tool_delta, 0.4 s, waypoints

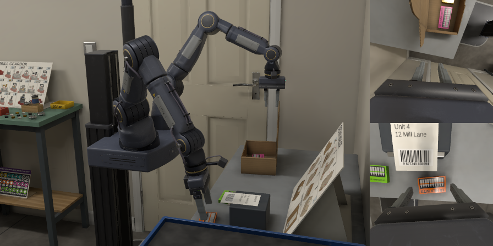R 49 638 1257, 20 98 -3, -19 0 -98, 98. L 372 467 1905, 0 100 0, -98 0 21, 35. Base. Camera 684, -1 28 96, 100 3 0

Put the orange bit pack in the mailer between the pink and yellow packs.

R499500528500500500500 L500500500 B500500500
